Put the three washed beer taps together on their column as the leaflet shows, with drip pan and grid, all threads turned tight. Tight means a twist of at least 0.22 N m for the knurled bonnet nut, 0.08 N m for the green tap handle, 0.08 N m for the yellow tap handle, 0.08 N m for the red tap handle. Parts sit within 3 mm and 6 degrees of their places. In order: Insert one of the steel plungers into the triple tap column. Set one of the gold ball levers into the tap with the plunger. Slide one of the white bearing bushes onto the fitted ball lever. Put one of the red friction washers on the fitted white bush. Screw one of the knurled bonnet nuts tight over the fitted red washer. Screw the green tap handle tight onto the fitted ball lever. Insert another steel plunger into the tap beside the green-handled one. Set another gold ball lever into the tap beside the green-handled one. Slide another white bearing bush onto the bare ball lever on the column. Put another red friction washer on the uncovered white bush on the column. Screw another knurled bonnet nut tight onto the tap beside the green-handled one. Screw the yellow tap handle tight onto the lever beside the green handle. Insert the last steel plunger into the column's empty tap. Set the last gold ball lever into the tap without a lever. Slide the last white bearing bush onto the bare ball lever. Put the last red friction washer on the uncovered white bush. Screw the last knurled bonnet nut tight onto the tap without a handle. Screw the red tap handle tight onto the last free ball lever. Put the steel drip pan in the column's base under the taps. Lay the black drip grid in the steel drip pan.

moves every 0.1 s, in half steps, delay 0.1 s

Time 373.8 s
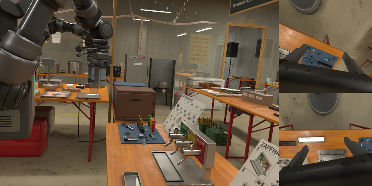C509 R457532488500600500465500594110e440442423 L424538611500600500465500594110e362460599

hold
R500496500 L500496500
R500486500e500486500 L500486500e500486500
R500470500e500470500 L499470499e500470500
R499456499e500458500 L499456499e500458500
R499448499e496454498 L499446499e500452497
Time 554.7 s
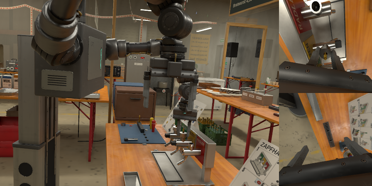C509 R518533402500600500600500508110e470446366 L555591523500600500407500536034e535484568

L499504499500504500508
L500502500
hold
L500498500500492500500
L500500500500450500500
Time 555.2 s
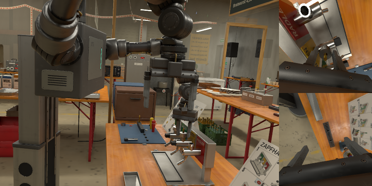C509 R518533402500600500600500508110e470446366 L555591523500600500412500547042e535484567

L500500500500406500500
L500500500500382500500
L500500500500376500500
L499500501500376500500
L500500500500376500500
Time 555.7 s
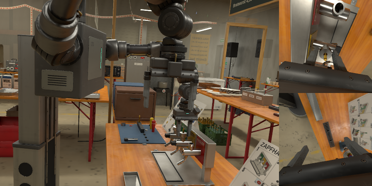C509 R518533402500600500600500508110e470446366 L555591523500600500404500471042e535489571

L500500500500376500500
L500500500501378499500
L499500501501378499500
L500502500500376500500e501510501
L500500500500376500500e499502501
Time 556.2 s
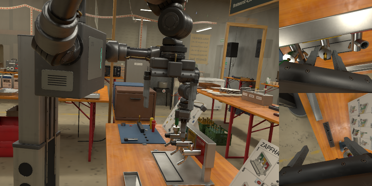C509 R518533402500600500600500508110e470446366 L555591523500600500483500401042e535497574

Re501500499 L500500500500374500500e500494497
L500500500500374500500
L500498500500376500500e501496499
L499502501500378500500e501498499
L500498500500376500500e501496499
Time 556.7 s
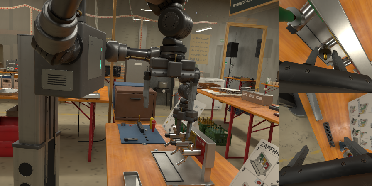C509 R518533402500600500600500508110e471446365 L555592523500600500581500442042e535498574

L500500500500376500500e501502499
L500500500500374500500e501500499
L500500500500376500500e501502499
L500500500500376500500e501498499
L500500500500374500500e501502499
